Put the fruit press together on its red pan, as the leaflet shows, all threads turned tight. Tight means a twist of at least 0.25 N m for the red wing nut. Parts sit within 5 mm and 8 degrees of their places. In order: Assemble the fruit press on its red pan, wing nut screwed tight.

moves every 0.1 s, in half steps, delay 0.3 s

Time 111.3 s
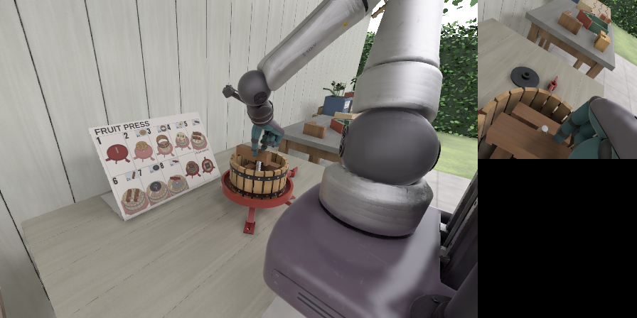C524 R520565408488598514565498576011t515529624i515565625m507544563r490542556l478541551e570452368

R502544499
R501534497
R501522497
hold
hold
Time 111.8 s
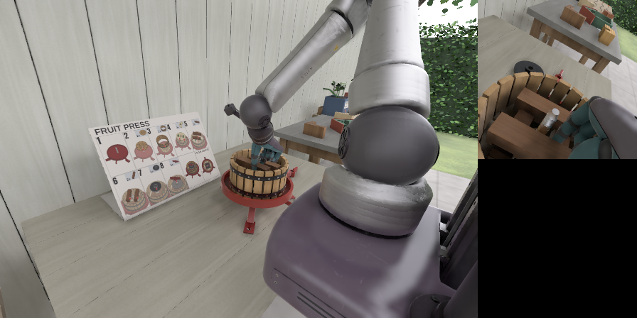C524 R521577408486598516565497576011t515529624i515565625m507544563r490542556l478541551e567461380

hold
hold
Rt503520494i503481494
Rt499500500i500499500
Rt500498500i500502500
Rt500496500i500504500
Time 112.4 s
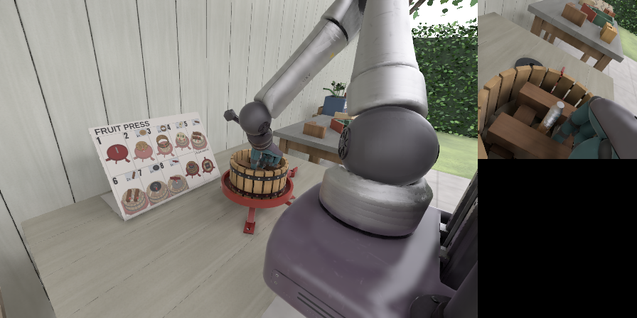C524 R521579408486598516565497576011t515529624i515565625m507544563r490542556l478541551e567462382

Rt500494500i500505500m500499503r500499502l500499501
Ri500505500m500500506r501497503l500499504
Rt500498500i500502500m500499507r500499506l500499503
R502500499m499500506r500500504l501499505
R502488499m499500505r500500503l501499504
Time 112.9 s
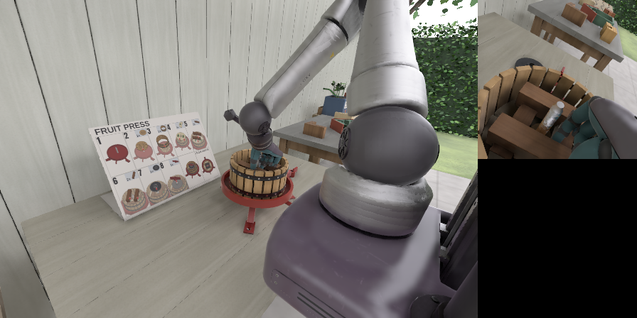C524 R521579408486598516565497576019t515523624i515571626m507544565r490541557l478541552e567462382

R502468499r500500502l501499504
R502442499m500500502r500500502l500500502
R501422497r500500502e521442418
R501418497r500500502l500500501e523444412
R501428497r500500502
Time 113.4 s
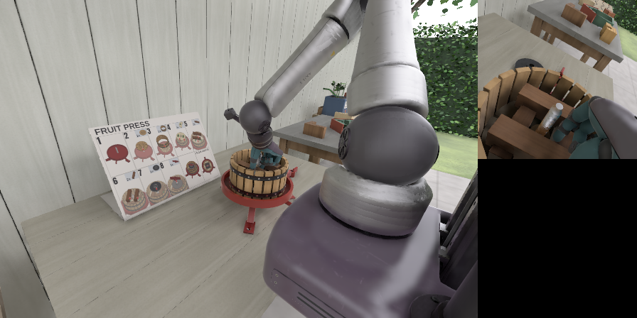C524 R521576408486598516565497576021t515522624i516572626m506543573r490540563l479539558e568459378

R501450497
hold
R502488499
hold
hold
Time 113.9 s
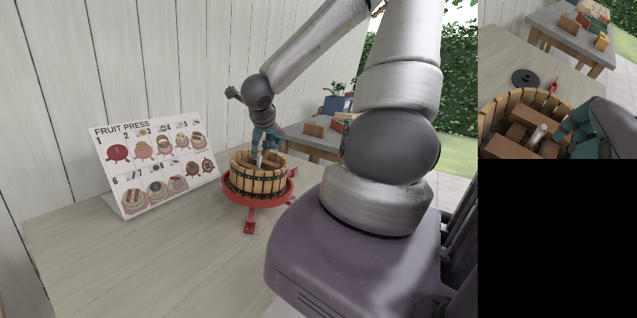C524 R521563408486598516565497576021t515522624i516572626m506543574r490540566l478539560e571450363

hold
hold
Rt500497501i500505501m500500505
Rt500486502i501513502m499505523
Rt500475501i504525501m498529544
Rt500472498i504524499m499552543
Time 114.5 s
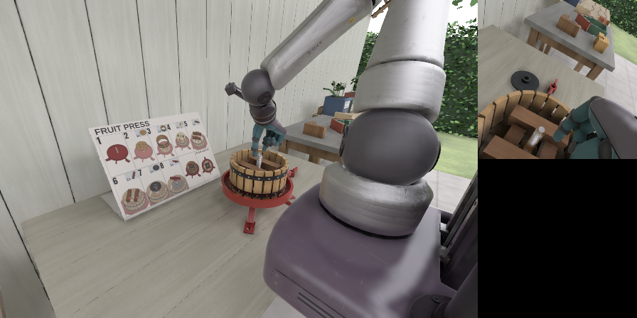C524 R521562408486598516565497576022t515521625i516573626m506543575r490540566l478539560e571449363

Rt500480497i506518497m501551525
Ri505509497m502535506
Rm502517500
hold
Rt500502501i501501500m500499500
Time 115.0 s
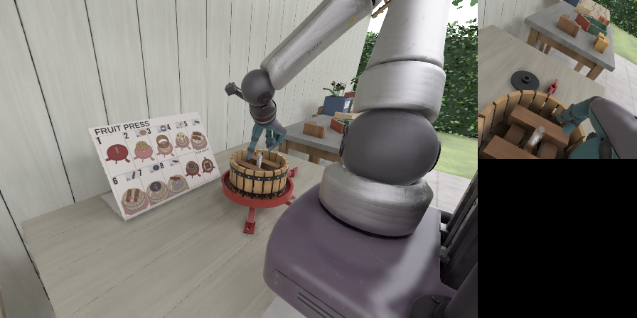C524 R521562408486598516565497576096t515489623i522604625m506599626r490540566l478539560e571449363

R502490504500502500500t500516501i500491500m500488500
R504478511
R511472537499506498500t500511500i500491499m500488500
R520474571496508497500i500491499m500488500
R531490604494512497500t500500498i500489500m500488500
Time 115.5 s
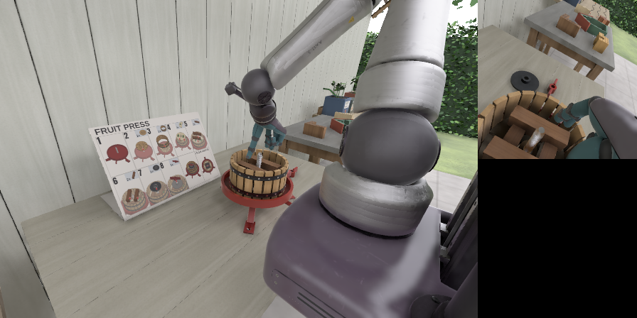C524 R521561408486598516565497575086t515496624i523596626m506598625r490540566l478539560e571449363

R538506625494514497500t500502498i500488500m500488500
R542518636494516494500t500510500i500495500m500495500e523556581
R544524640494516494500t500512500i500495500m500495500e519564585
R544528640494516494500t500501500i500499500m500498500e515568585
R544530640495516496500t501509499i500492499m500492498r500500499l500500499
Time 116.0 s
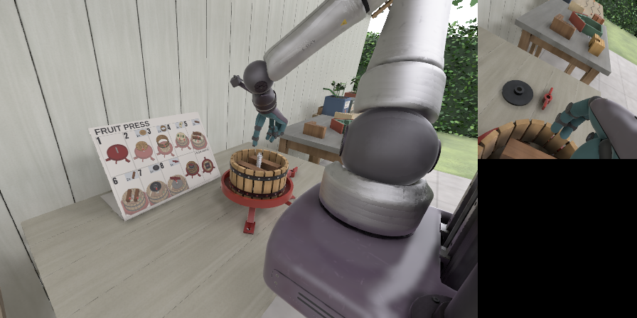C524 R526559428490599513571498570057t515507624i523579625m506579626r490540566l478539560e575454369

R541530639495514496500t500504500i500499500m500499500r500501500l501500500
R541530639495514496500
R542534636495514496500r500500501
R541542635495516496500
R538558625494516497500
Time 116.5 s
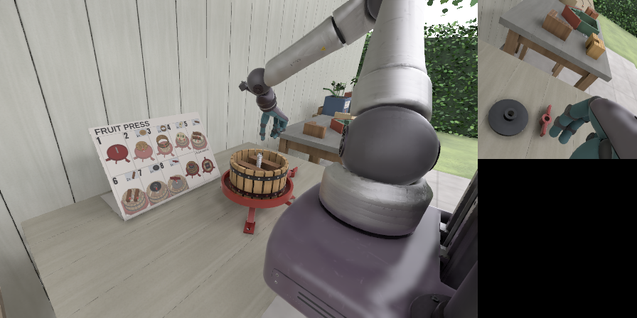C524 R535565456494599509578499562043t515517624i523575625m506575625r490541566l479539560e577468385

R535576615494516497500
R528598594494516497500
R520618571495514496500
R513628545495514496500e465616553
R506632524496514497500
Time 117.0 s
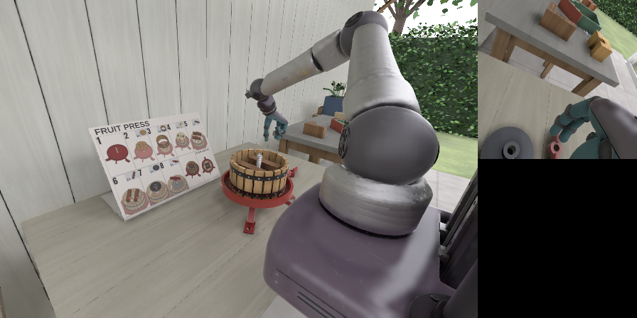C524 R543578481497600504585500553044t515517625i523576625m506576625r490540566l479539560e572487400

R500618509496512497500
R500594500497510499500
R499560498
R499530498500504500500
hold
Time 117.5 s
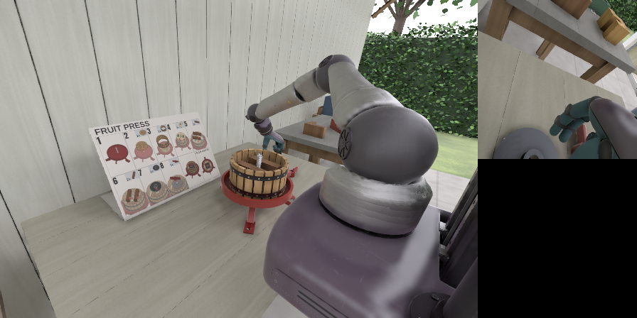C524 R544602487500600500589500546044t515517625i523576625m506576625r490540566l479539560e565507408

hold
R500500496
hold
R501502497
R501512497
R501526497
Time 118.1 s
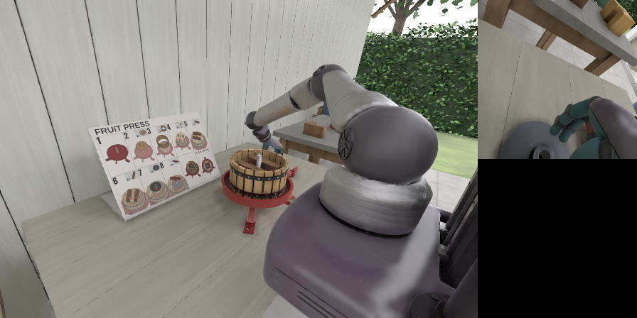C524 R544607487500600500590500544044t515517625i523576625m506576625r490540566l479539560e564511409

R500534496
R501536497
R501524497
hold
R501502497
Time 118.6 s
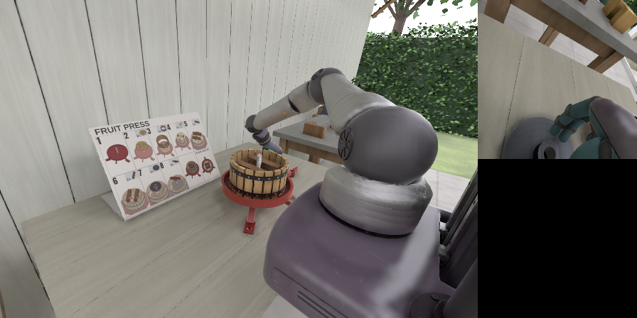C524 R544611487500600500590500544044t515517625i523576625m506576625r490540566l479539560e563513409

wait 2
Rt500508500i500493500m500493500
Rt500513500i500488500m500488500
Rt500513500i500488500m500488500
Rt500507500i500494500m500495500
Rt501514496i499494498m499495497r500500498l500500499
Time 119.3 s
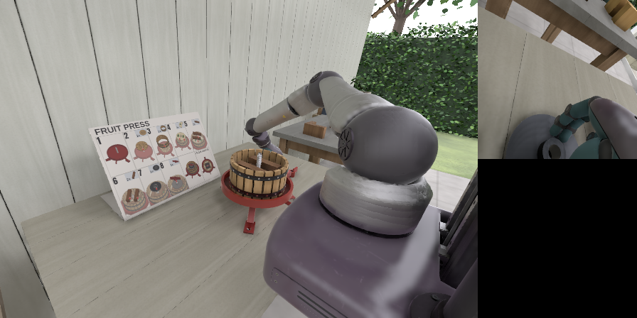C524 R544613487500600500590500544037t515520625i523572626m506572625r490540566l479539560e563515410

Rt503528489i498488495m499488494r500500497l500500497
R498498496t505537483i497482493m499483491r500500497
R501482497t505535484m500483492r500500497l501500497
R501460497t505536484i497479493m500480492r500500497
R502424499500504500500t504536484r500500497l500500498
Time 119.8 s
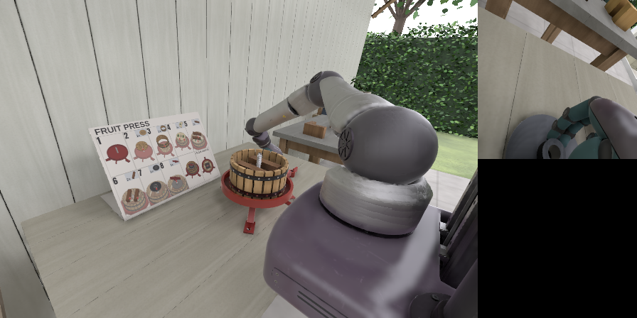C524 R544613487500600500590500544025t515527624i524567625m506567625r490540564l479539558e563515410

R502392499502506499500i498479493r500500497l500500498
R501368497500508500500
R500358496500510500500r500501497l500501498
R498352492500510500500
R494356485500510500500
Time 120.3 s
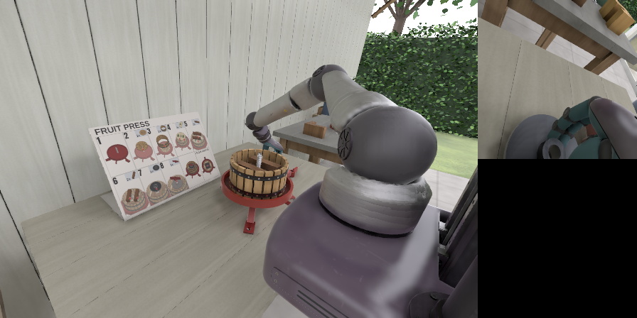C524 R545602487500600500591500542024t516528624i524567625m507567625r490540560l479539554e565506408

R488362466500510500500r499501499l500501498
R483372443500510500500
R476392418500510500500
R467410397500512500500r500501499l500501500
R461434382499512498500
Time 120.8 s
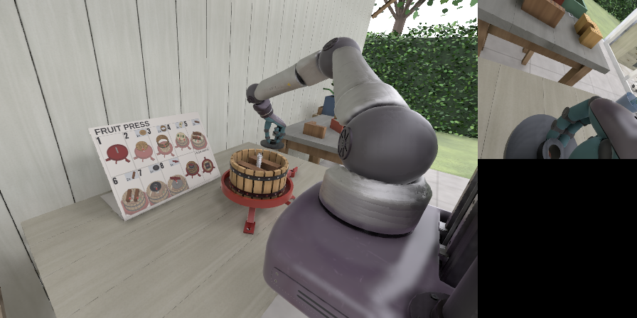C524 R543575484500600500593500536024t515528624i525566625m507567625r490541557l478541552e566490402

R459450374499510498500e510436456
R460466367497510499500e508442457
R459472365498510501500
R458476364498510501500
R458478364500512500500
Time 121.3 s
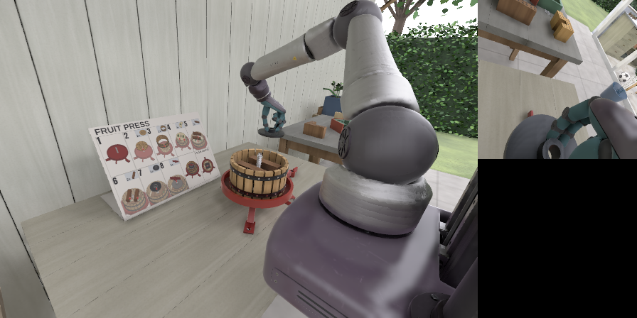C524 R536560464500600501596500529024t515528624i525566625m507567625r490542556l478542551e568474393

R457480362500512500500
R456484365500510500500
R460496372498510501500
R465508385498510501500e485484485
R475522416e488500502
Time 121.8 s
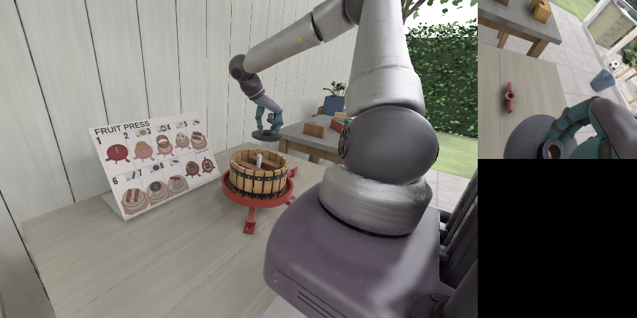C524 R528556437500600501598500522024t515528624i525566625m507567625r490542556l478542551e567464384

R483528448e488510511
R493522474498502501500
hold
R502502495500502500500
R501498497
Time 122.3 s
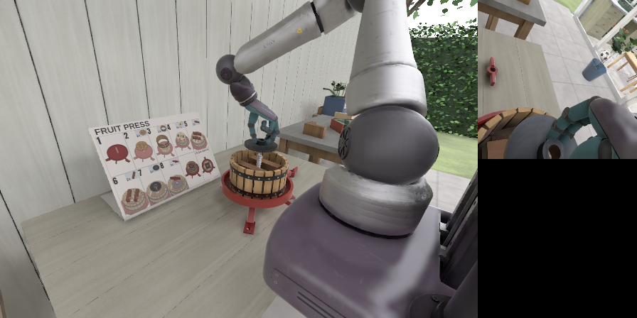C524 R522559419500600500599500517024t515528624i525566625m507567625r490542556l478542551e565462383

hold
hold
R502504499
R503516501499500498500
R503534501
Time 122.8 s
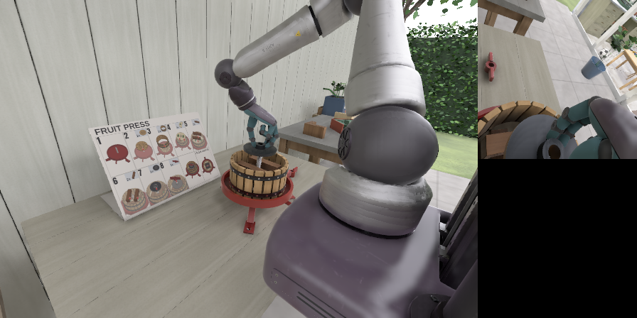C524 R522560418500600500599500516024t515528624i525566625m507567625r490542556l478542551e564463383

R503550501
R502554499
R502550499
R501536497
hold
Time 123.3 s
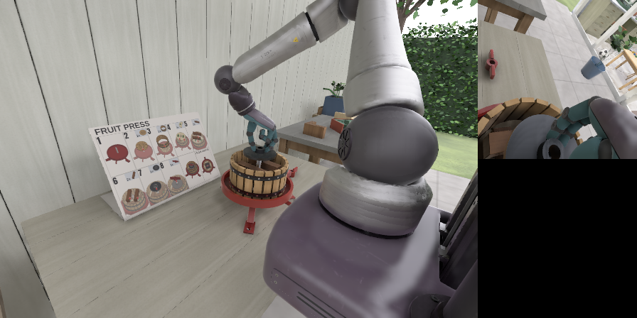C524 R522567418501600500599499516024t515528624i525566625m507567625r490542556l478542551e563467387

hold
hold
hold
R502498499t503527490i497486496m499486494
Rt501508498i499496499m500496499
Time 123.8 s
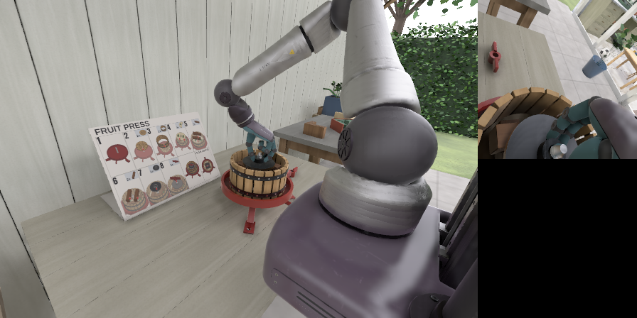C524 R522573418501600500599499516024t515528624i525566625m507567625r490542556l478542551e562469390

Rt500499500i500501500m500501500
R501498497t500497500i500503500m500503500
Rt500495500i500505500m500505500r500500501
Rt500491500i500510500m500509500r500498503l500500503
Rt500493500i499506500m500506500r500498506l501498505
Rt500497500m499502500r500499504l500499503
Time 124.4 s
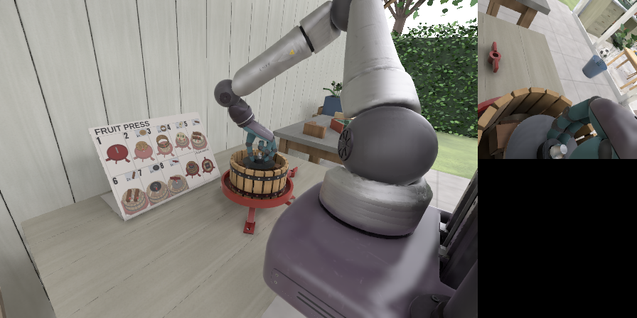C524 R522573418501600500599499516030t515524624i525569625m507570626r490542556l478542551e562469390

R502496499l501498504
R502480499t500501500i500499500r500500502
R504458503500502500500l501499503
R516434516500512500500r500500502l500500502
R532424537500524500500r500500502
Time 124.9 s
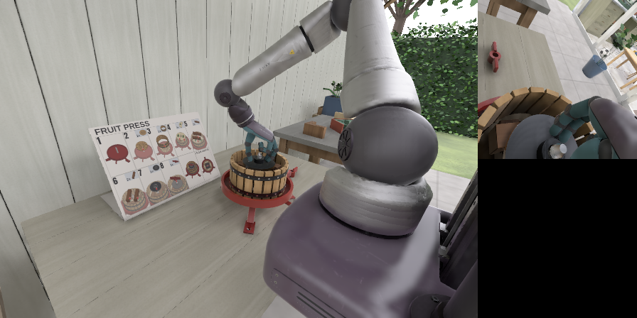C524 R522572418501600500599499516043t515518624i524576625m506575626r490540562l479539557e562469389

R556446565500536500500r500500502l500500501
R576478590500542500500r500500502e533522514
R587512605500546500500
R593532609500546500500
R593542609500548500500
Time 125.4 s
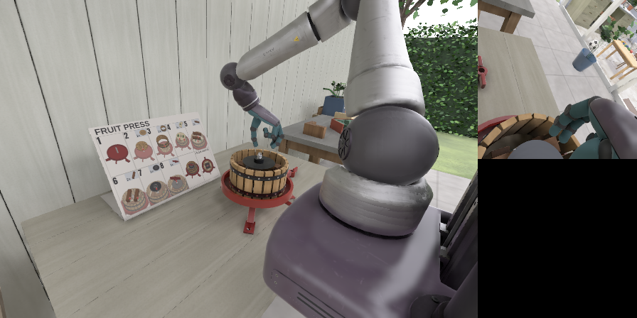C524 R529561427501600500600499499042t515518624i524575625m506575626r490540566l479539559e566466386

R592548607502548499500
R590550608503548501500
R590552606502546499500
R588558603502546499500
R585570597502546499500
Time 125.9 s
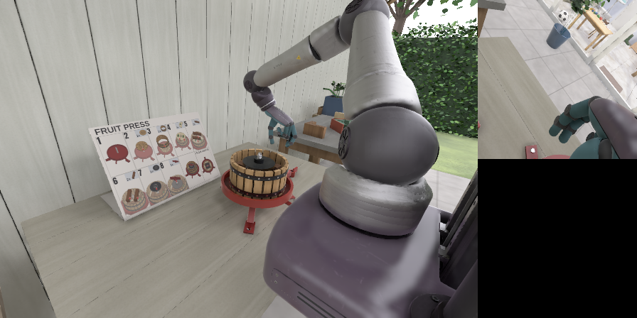C524 R547569450500600499594499466042t515518624i524575625m506575626r490540566l479539560e570480396

R576586589502544499500
R567600577503538501500
R550612559504524498500
R538616541504512498500
R521600523
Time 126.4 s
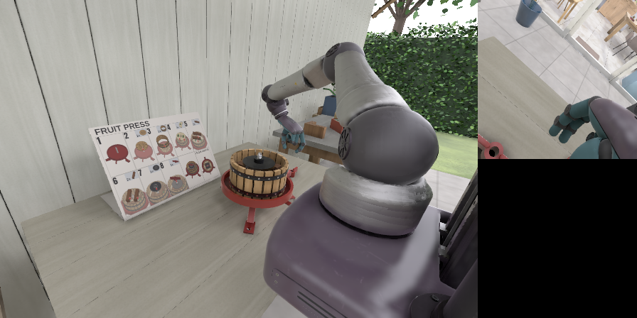C524 R563585470500600498579499439042t515518624i524575625m506575626r490540566l479539560e567503407

R510578510
R505544504
hold
R499506498
hold
